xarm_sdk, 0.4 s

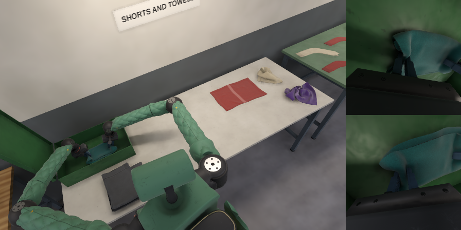R 866 77 29, 5 28 -96, 17 94 29, 20. L 899 249 28, -6 -27 -96, -17 -94 28, 9. Base. Camera -207 95 1317, 58 -33 -75, -60 -79 -11
right.set_servo_cartesian([865.8, 77.0, 28.7, 163.4, -0.3, 169.6])
right.set_gripper_position(154)
left.set_servo_cartesian([898.5, 249.5, 28.0, 163.8, 0.3, -10.4])
left.set_gripper_position(66)
base.move(0.0, 0.0, 0.0)

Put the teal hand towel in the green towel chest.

right.set_servo_cartesian([864.8, 66.7, 29.3, 168.0, -0.2, 169.8])
right.set_gripper_position(309)
left.set_servo_cartesian([900.1, 259.3, 28.7, 168.2, 0.0, -10.5])
left.set_gripper_position(295)
base.move(0.0, 0.1, 0.0)
